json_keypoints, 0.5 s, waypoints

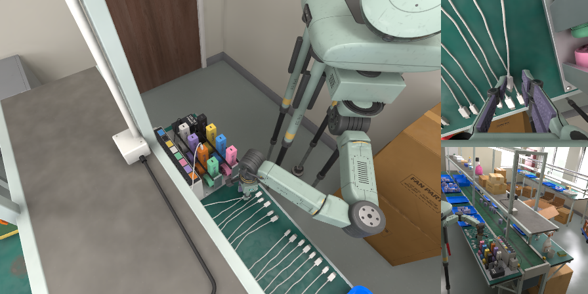R 428 -358 29, 0 0 -100, -96 -29 0, 29. Base. Camera 831 -431 928, -57 -4 -82, -8 100 0
{"arm": {"points": [427.7, -357.5, 149.1, 451.1, -350.6, 29.1, 404.4, -364.8, 29.1]}, "base": [0.0, 0.0, 0.000]}

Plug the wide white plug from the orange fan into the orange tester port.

{"arm": {"points": [428.7, -340.2, 176.3, 448.0, -334.9, 56.3, 409.8, -346.8, 56.4]}, "base": [0.6, -0.2, 0.000]}
